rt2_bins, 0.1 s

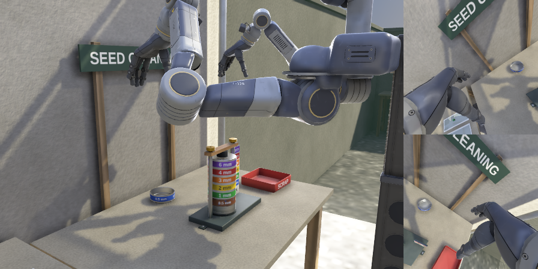R 543 -240 502, 0 0 -100, 100 0 0, 96, tips 15 -12 123, 21 106 124, 4 106 125, -13 107 122, -28 104 102. L 515 260 497, -1 0 -100, -100 0 1, 96, tips 15 12 123, 21 -106 124, 4 -106 125, -13 -107 122, -28 -104 102. Base. Camera -151 999 561, 55 -81 -21, -83 -56 0

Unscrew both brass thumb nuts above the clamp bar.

0 127 127 128 128 128 128 0 128 128 128 128 128 128 128 128 128 128 128 128 128 128 128 127 127 128 128 128 128 0 128 128 128 128 128 128 128 128 128 128 128 128 128 128 128 128 128 128
